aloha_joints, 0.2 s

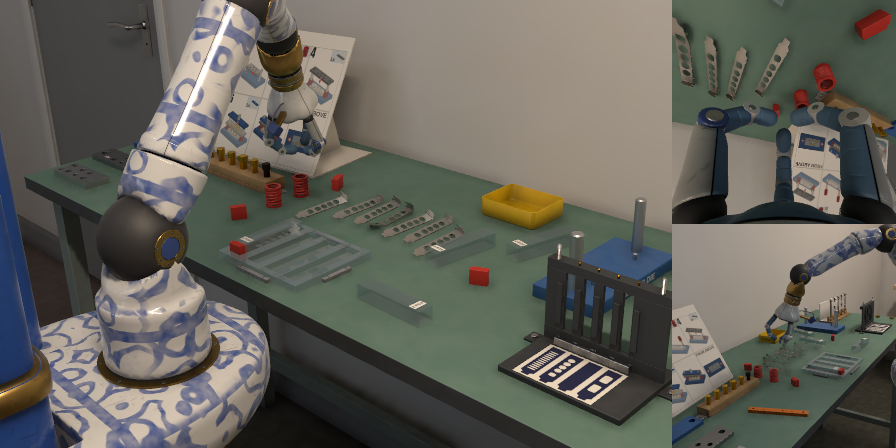R joints -7 35 34 86 -29 46 -39, 573 301 123, 30 16 -94, -2 99 17, 17, tips 0 -17 133, 15 8 133, -14 8 133. Torso joints 497. Base. Camera -448 -943 663, 61 69 -40, 74 -67 -4
[-0.128, 0.613, 0.600, 1.509, -0.506, 0.805, -0.681, 0.12, 0.000, -0.017, 0.133, 0.015, 0.008, 0.133, -0.014, 0.008, 0.133, 0.497, 0.000, 0.000, 0.000]

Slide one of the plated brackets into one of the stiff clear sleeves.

[-0.142, 0.640, 0.575, 1.539, -0.530, 0.749, -0.657, 0.12, 0.000, -0.017, 0.133, 0.015, 0.008, 0.133, -0.015, 0.008, 0.133, 0.497, 0.000, 0.000, 0.000]
